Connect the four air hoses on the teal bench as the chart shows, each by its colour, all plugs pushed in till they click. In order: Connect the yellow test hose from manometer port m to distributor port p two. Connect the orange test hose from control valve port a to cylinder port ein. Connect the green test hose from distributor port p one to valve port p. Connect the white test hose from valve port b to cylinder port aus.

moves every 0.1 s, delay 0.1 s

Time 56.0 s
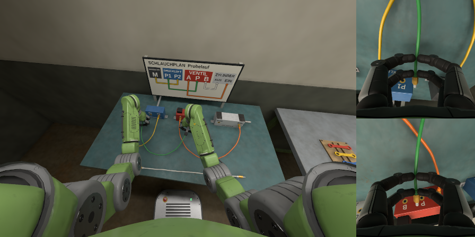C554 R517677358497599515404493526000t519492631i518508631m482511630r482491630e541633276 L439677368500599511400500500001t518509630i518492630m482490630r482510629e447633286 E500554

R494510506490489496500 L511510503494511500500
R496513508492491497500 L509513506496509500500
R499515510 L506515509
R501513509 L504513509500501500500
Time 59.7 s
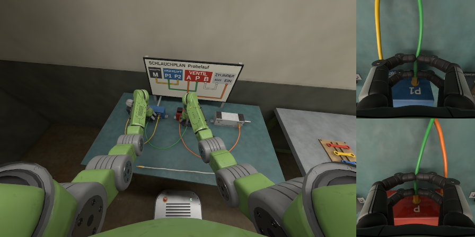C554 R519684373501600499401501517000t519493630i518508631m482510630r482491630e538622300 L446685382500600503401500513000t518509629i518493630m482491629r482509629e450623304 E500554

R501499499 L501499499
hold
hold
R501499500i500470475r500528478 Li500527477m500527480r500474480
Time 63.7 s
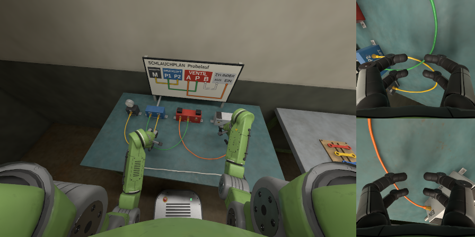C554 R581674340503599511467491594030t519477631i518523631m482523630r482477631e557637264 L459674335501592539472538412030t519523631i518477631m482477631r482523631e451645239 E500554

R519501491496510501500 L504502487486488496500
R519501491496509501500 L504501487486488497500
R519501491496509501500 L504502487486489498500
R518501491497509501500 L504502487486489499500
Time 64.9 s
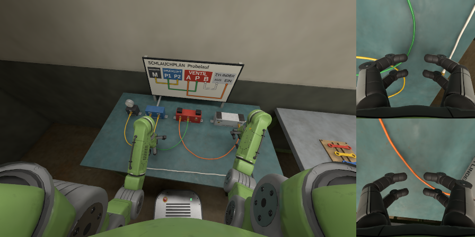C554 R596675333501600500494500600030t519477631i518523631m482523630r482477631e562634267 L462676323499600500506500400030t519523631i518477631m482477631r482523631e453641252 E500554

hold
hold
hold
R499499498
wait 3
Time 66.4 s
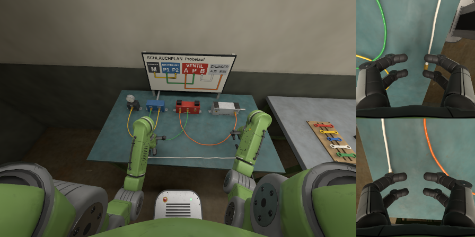C554 R596675333501600500493500600030t519477631i518523631m482523630r482477631e563634271 L462676323500600500506500400030t519523631i518477631m482477631r482523631e454641255 E500554

B468523481
B479515487
B491506494
hold
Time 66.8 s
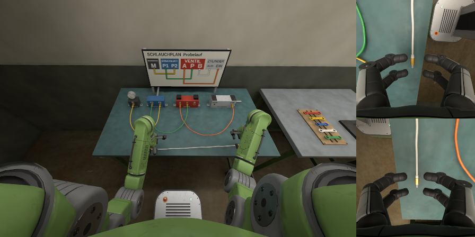C554 R597675334501600500493500600030t519477631i518523631m482523630r482477631e564634270 L463676325500600500506500400030t519523631i518477631m482477631r482523631e455641255 E500554

hold
R502501501
hold
hold
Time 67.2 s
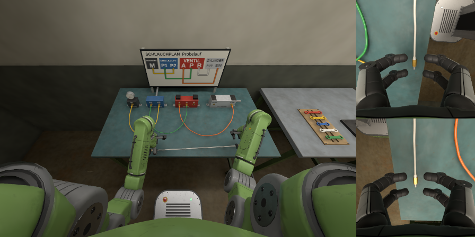C554 R596676332500600499493501600030t519477631i518523631m482523630r482477631e561634266 L462676323499600500506500400030t519523631i518477631m482477631r482523631e452641251 E500554

hold
hold
hold
hold
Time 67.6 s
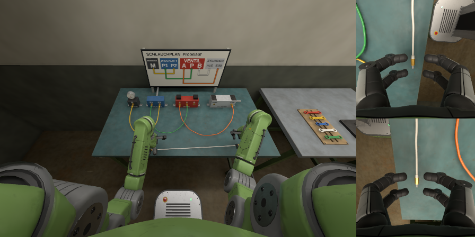C554 R596675333501600500493500600030t519477631i518523631m482523630r482477631e562634268 L463676324500600500506500400030t519523631i518477631m482477631r482523631e453641253 E500554

R500507500 L501506501
R499513499 L501513501
R498517500 L501518501
R498520500 L501520501
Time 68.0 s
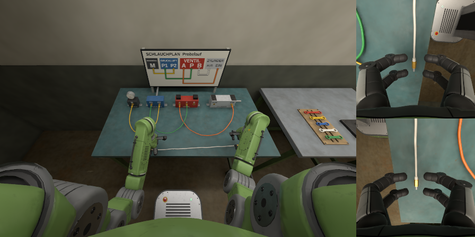C554 R596680333501600500494500600030t519477631i518523631m482523630r482477631e561636266 L463681324499600500506500400030t519523631i518477631m482477631r482523631e453643252 E500554

R499522500 L501521502
R499521501 L501521502
R499519500500500501500 L501518501
R499516499 L500515499
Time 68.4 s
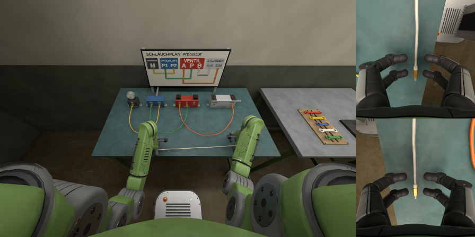C554 R596689334500600499493501600030t519477631i518523631m482523630r482477631e561638266 L463690325499600499506499400030t519523631i518477631m482477631r482523631e453645252 E500554

R499511498 L499512499
R499507498 L499508499
R500503499 L499504498500500499500
hold
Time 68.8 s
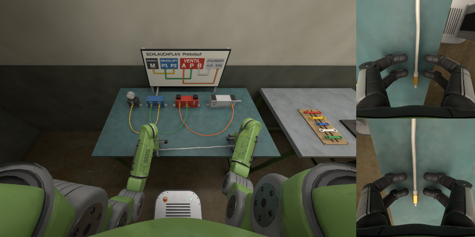C554 R596694334500600500494500600030t519477631i518523630m482523630r482477630e561639266 L464694326500600500506500400030t519523630i518477630m482477630r482523630e453645251 E500554

hold
L500502499
Rt500502500i500498500m500498500r500503500 Lt500498500i500502500m500502500r500498500
R499500499t500504500i500495500m500495500r500505500 L500500499t500496500i500505500m500505500r500495500
R499499499
Rt500504500i500496500m500496500r500505500 L499499499t500497500i500504500m500504500r500496500
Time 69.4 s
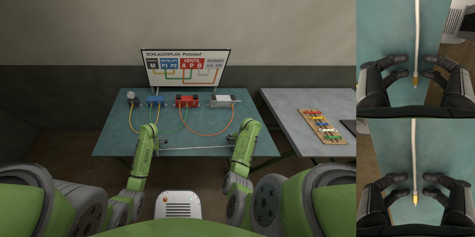C554 R596693334500600499494501600023t519480630i518519630m482519630r482481630e561639266 L464694326500600500506500400023t519520630i518481630m482481630r482519630e453645251 E500554

R500499499i500496500m500496500r500505500 Lt500497500i500504500m500504500r500496500
Rt500503500i500496500m500496500 Li500504500m500504500r500496500
Rt500503500i500496500m500496500r500505500 Lt500497500i500504500m500504500r500496500
Rt500503500i500496500m500496500r500505500 Lt500497500i500504500m500504500r500496500
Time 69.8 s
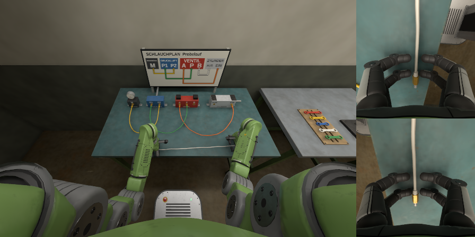C554 R596693333500600499494501600016t519483630i518515630m482515630r482485630e561639265 L463694325500600499506499400016t519517630i518485630m482485630r482515630e453645251 E500554

Rt500504500i500496500m500496500 Lt500496500i500504500m500504500r500496500
Rt500504500i500496500m500496500r500505500 Lt500496500i500504500m500504500r500496500
Rt500504500i500496500m500501500r500499500 Lt500496500i500504500m500504500r500496500
Rt500504500i500496500m500501500r500499500 Lt500496500i500504500m500500501r500501500
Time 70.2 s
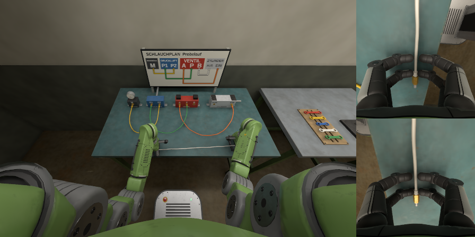C554 R596693334500600499494501600007t519488631i518511630m482512631r482489631e561639265 L463694325500600500506500400008t519512630i518489630m482488630r482512630e453645251 E500554

Rt500504500i500495501 L500500499t500496500i500504500m500499500r500501500
Rt500504500i500495500 Lt500496500i500505500
Rt500505500i500495500 Lt500496500i500505500
Rt500501499i500498499m500499500r500501500 Lt500495500i500506500
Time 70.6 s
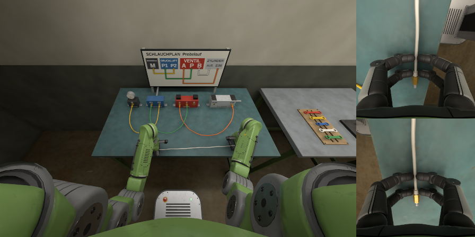C554 R596693334500600500493500600002t519490632i518508632m482513630r482488631e561639266 L464694326500600500506500400002t519509631i518491631m482488631r482513631e453645251 E500554

Rt500503497i500495497m500496498r500505498 Lt500498498i500503498m500503499r500497499
R499499499t500505495i500490494m500492496r500508496 L500499499t500496496i500507495m500507497r500493497
R499494499t500508494i500488492m500489494r500511494 L500495499t500492494i500512492m500511494r500489494
R498486500t500506496i500491495m500493497r500507496 L501487499t500490494i500514491m500513493r500488493
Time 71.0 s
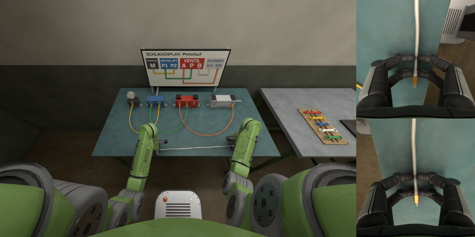C554 R595692333500600499494501600001t519490631i518508631m482511629r482490630e561639265 L464692325500600499506499400001t519509631i518492631m482490630r482510630e453645251 E500554

R498477499t500505497i500493496m500496498r500505497 L501477499
R498469498r500505498 L501469499t500491494
R499461499i500492496m500495498 L501462499m500511494
R499459499t499506497i500491495m500494497r500507497 L500460499
